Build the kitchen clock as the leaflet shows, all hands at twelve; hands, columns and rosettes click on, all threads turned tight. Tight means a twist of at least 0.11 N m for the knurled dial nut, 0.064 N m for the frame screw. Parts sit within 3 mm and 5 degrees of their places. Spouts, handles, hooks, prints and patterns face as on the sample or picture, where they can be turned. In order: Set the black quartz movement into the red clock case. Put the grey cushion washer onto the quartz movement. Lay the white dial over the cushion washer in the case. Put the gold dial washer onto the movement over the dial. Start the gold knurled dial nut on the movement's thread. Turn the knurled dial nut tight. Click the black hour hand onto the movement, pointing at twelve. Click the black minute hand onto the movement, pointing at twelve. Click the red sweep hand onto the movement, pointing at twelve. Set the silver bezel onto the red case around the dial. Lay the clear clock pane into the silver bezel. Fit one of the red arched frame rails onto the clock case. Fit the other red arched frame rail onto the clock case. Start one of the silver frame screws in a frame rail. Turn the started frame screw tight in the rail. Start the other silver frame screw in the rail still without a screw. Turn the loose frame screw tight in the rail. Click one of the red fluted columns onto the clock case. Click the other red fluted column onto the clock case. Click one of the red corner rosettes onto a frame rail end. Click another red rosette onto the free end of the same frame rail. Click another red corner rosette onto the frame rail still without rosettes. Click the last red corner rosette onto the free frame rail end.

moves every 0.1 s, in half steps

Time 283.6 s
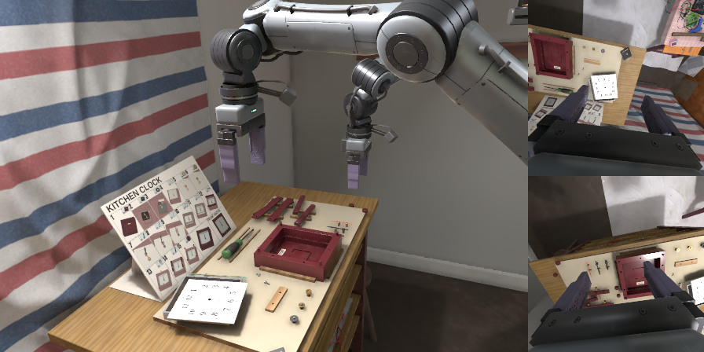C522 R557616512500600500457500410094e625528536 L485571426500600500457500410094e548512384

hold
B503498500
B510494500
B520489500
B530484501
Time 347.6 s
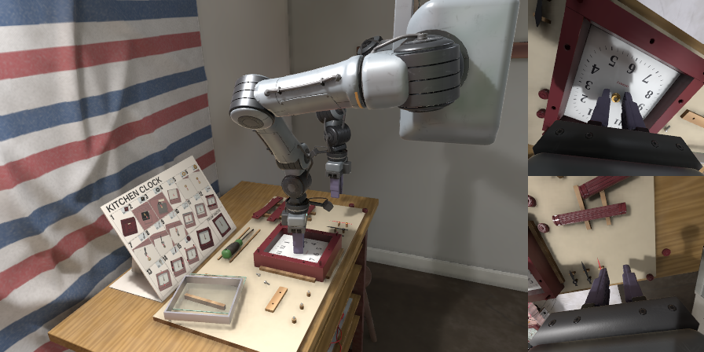C522 R551652566500600500544500590026e591540612 L514668508500600500482500402023e490546461

hold
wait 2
L500500500500454500500
L500500500500410500500
L499500498500396500500
L500500500500396500500
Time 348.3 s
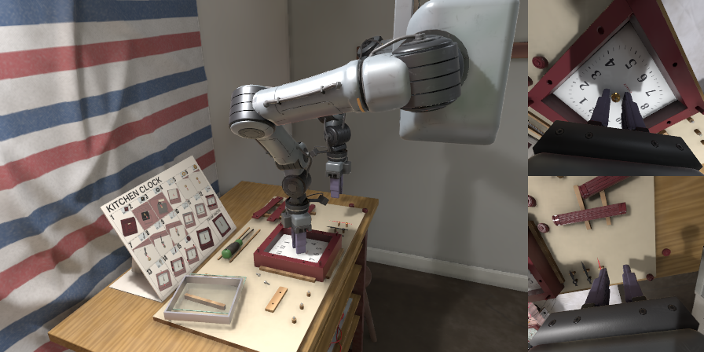C522 R551652566500600500544500590026e591540612 L514668509500600500536500407023e489551457

L500500500500396500500
L500500500500394500500
L500500500500394500500
L500502500500396500500
L500502500500396500500
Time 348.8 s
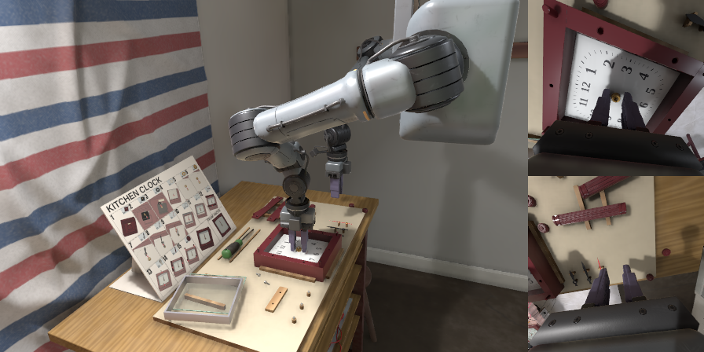C522 R551652566500600500544500590026e591540612 L514668509500600500598500481023e489561450

L500500500500394500500
L500500500498394501500
L500500500498396501500
L500500500500396500500
L500500500501394502500
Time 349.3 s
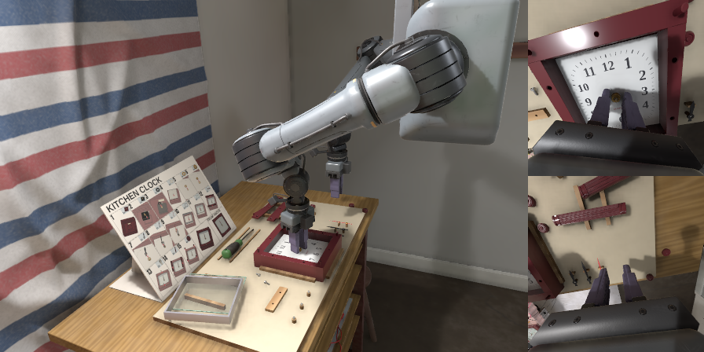C522 R551652566500600500544500590026e591540612 L513668508500600500568500573023e492570445

L500500500501394502500
L501500502500396500500e505510496
L500502500500396500500e503502501
L498500501500394500500e500500500
L501500497500394500500e498498501
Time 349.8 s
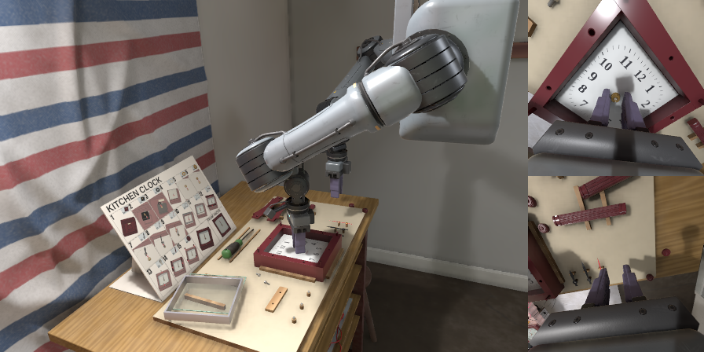C522 R551652566500600500544500590026e591539612 L514668509500600500473500596023e493574443

L500498500500402500477e500498500
L501500502500440500500
L500502500500480500500
hold
hold
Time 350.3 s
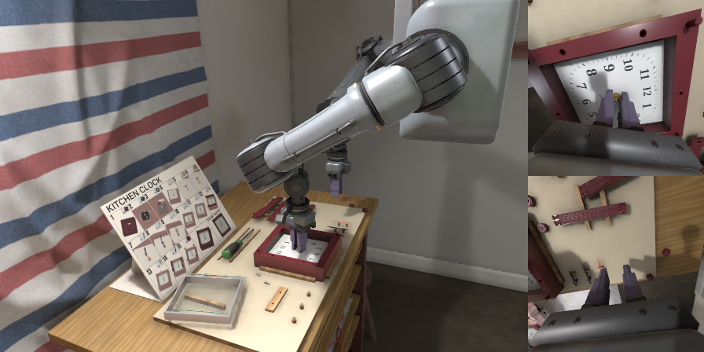C522 R551652566500600500544500590026e591539612 L514668509500600500432500574014e494574443

hold
L500500500500508500500
L500500500500546500500
L500500500500584500500
L500500500500602500500
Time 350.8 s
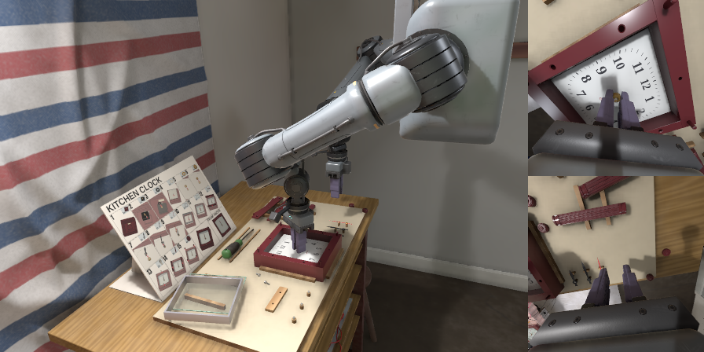C522 R551652566500600500544500590026e591539612 L514668509500600500461500592013e492572444

L500500500500606500500
L500500500500606500500e488464521
L500500500500604500500
L500500500500604500500
L500500500500606500500
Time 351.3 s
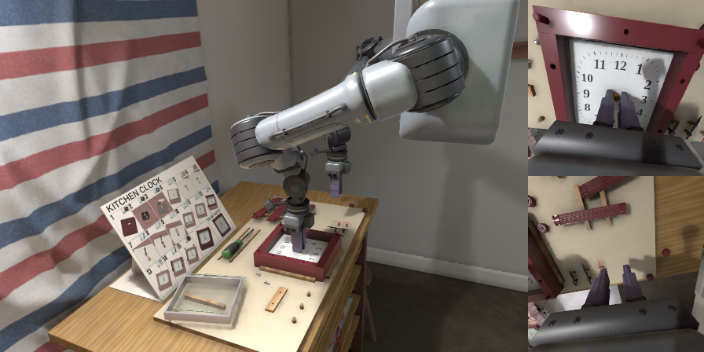C522 R551652566500600500544500590026e591539612 L514668508500600500557500582013e490563449

L500500500500606500500
L500500500500604500500
L500498500500606500500
L500498500500606500500e501460530
L500500500500606500500
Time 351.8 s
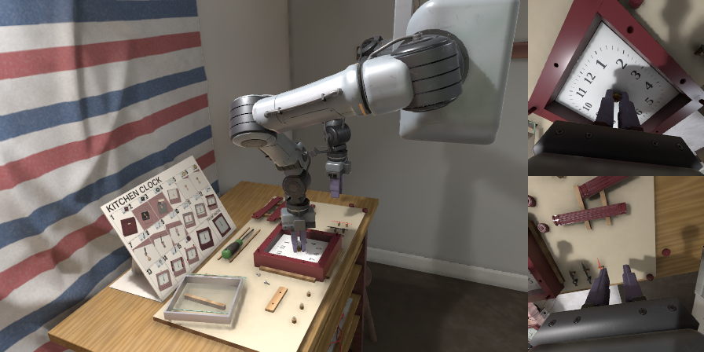C522 R551652566500600500544500590026e591539612 L514668508500600500600500494013e489553456

L500500500500604500500e501482513
L500498500500604500500e499502498
L500500500500606500500e499504498
L500500500499606498500e500494504
L500498500499606498500
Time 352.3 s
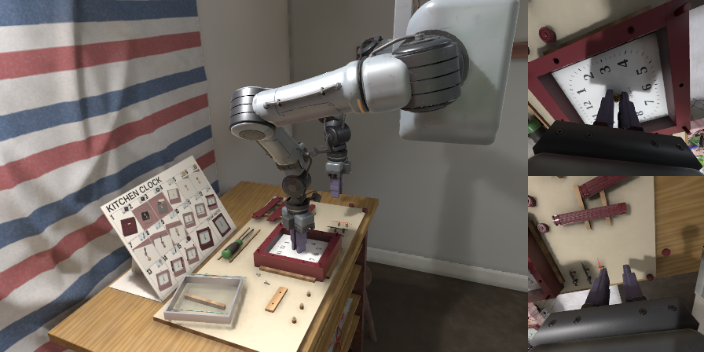C522 R551652566500600500544500590026e591540612 L514668508500600500548500412013e489550458

L500500500500606500500
L500500500500598500511
L500500500500560500500
hold
L500498500500502500500
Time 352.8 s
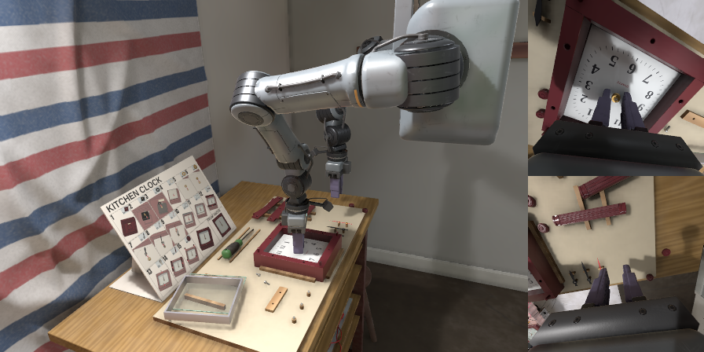C522 R551652566500600500544500590026e591540612 L514668508500600500482500402024e491544463

hold
hold
hold
L500500500500452500500
L500500500500404500500
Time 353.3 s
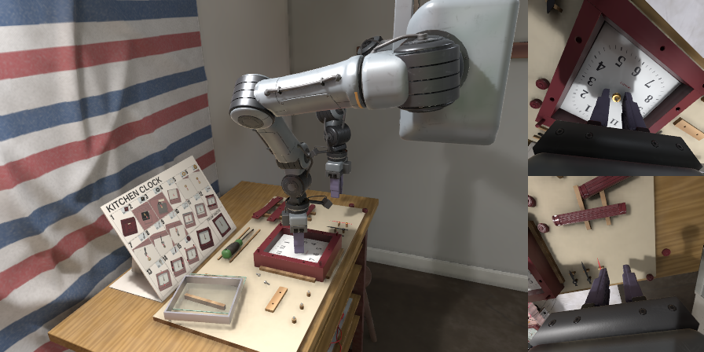C522 R551652566500600500544500590026e591540612 L513668509500600500508500400024e490545462

L499502498500390500500
L500502500500390500500
L500500500500390500500
L500500500500390500500
L500500500500388500500
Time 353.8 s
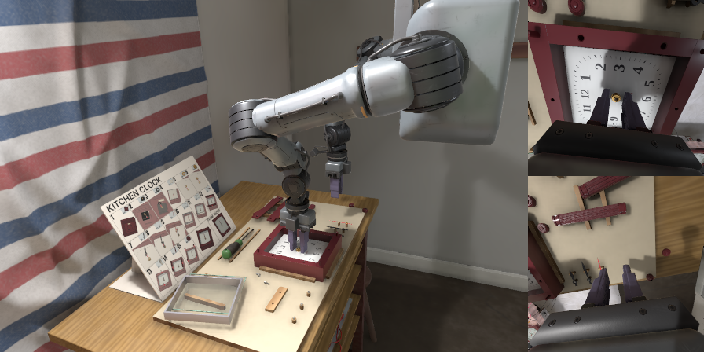C522 R551652566500600500544500590026e591540612 L513668508500600500591500458024e489556453

L500500500500388500500
L500500500498390501500
L500500500498390501500
L501502502501390502500
L500502500501390502500
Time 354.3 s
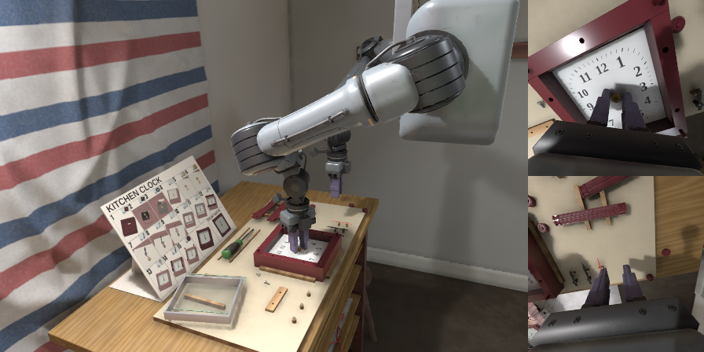C522 R551652566500600500544500590026e591540612 L514668509500600500580500560024e490567447

L500500500500388500500
L500500500500388500500
L502500499500390500500
L502500499500398500476e505508496
L500500500500436500500
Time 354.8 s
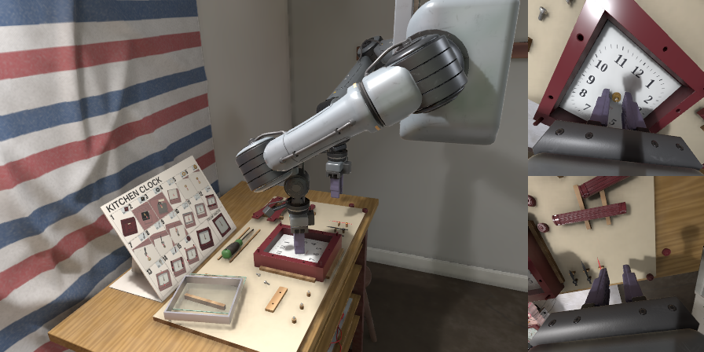C522 R551652566500600500544500590026e591539612 L514668508500600500494500600024e493574443

hold
hold
hold
hold
L500502500500508500500
L500502500500548500500
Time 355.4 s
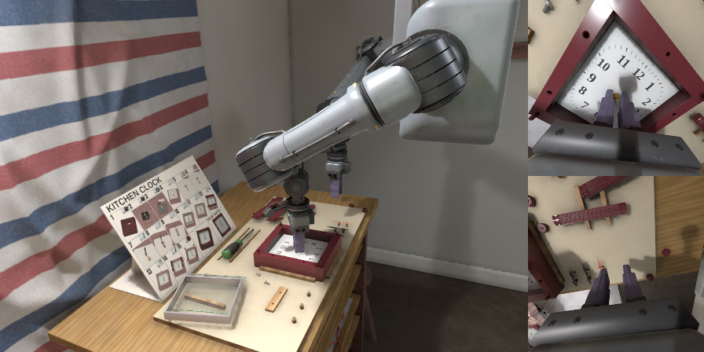C522 R551652566500600500544500590026e591539612 L514668509500600500492500600014e493573443

L500502500500590500500e488470517
L500502500500608500500
L500500500500610500500
L500500500500612500500
L500502500500612500500
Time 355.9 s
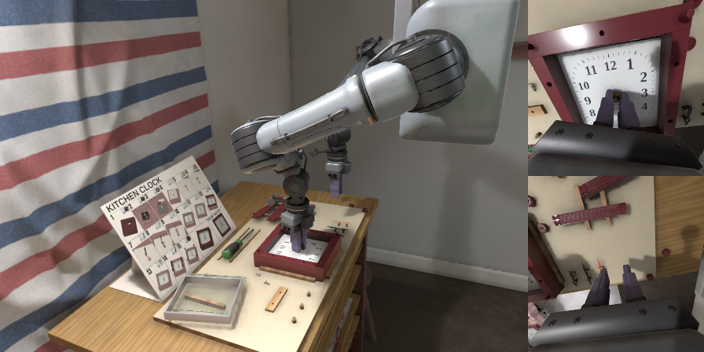C522 R551652566500600500544500590026e591539612 L514668509500600500578500562014e490565448

L500502500500610500500
L500500500500610500500
L500500500500612500500
L500502500500612500500e499458531
L500500500500610500500
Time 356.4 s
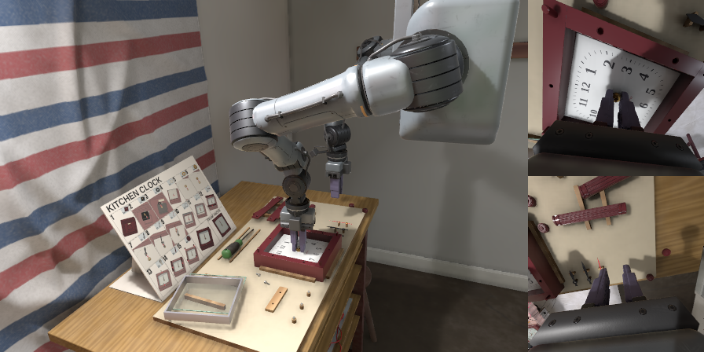C522 R551652566500600500544500590026e591539612 L514668509500600500592500461014e489555454

L500500500500610500500e502476519
L500500500500610500500
L500500500500612500500e505472524
L500500500500612500500
L500500500500602500510
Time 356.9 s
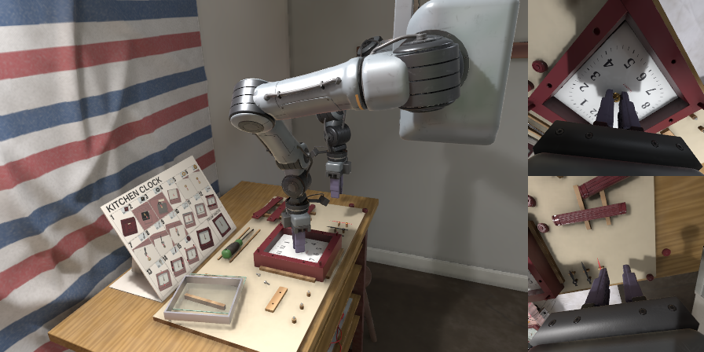C522 R551652566500600500544500590026e591540612 L514668509500600500521500402014e490546461

L500500500500564500500
hold
hold
hold
hold
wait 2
